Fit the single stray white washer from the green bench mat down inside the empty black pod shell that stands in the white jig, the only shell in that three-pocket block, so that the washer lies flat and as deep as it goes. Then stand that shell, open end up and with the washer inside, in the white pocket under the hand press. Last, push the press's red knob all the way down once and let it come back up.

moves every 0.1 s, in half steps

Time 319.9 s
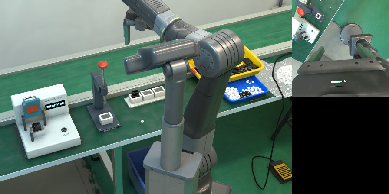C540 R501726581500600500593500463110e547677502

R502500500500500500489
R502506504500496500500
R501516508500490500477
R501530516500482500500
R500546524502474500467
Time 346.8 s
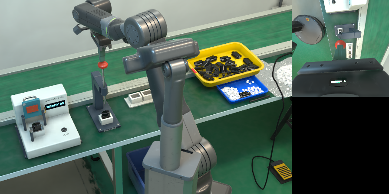C540 R460779637500600500461500592000e502695558

hold
hold
hold
R502514500
R502530500
R502540500
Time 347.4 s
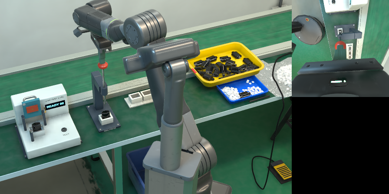C540 R459783637500600500461500592000e501695559

R502546500
R502550498
R502550498
R502548498
R502544498
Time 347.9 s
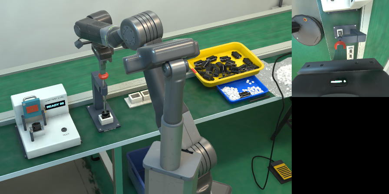C540 R459796637500600500461500592000e499698562

R502534498
R502524498
R502518498
R502516498
R502514498
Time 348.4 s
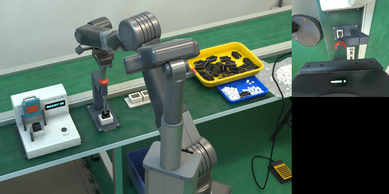C540 R459801637500600501461499592000e498700563

hold
hold
R502496498
R502478498
R502450498
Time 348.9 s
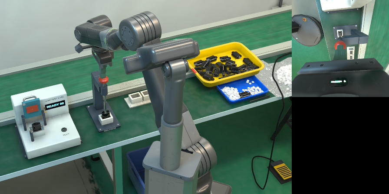C540 R459800637500600500461500592000e498699563

R502432498
R502426498
R502424498
R504424498
R506424496500500500520
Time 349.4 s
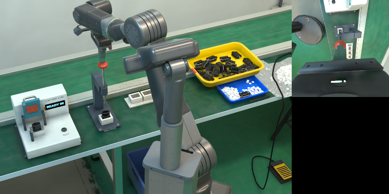C540 R460780637500600500461500592000e502695558

R515426493
R521430490500500500540
R521444490
R517464491
R508484495
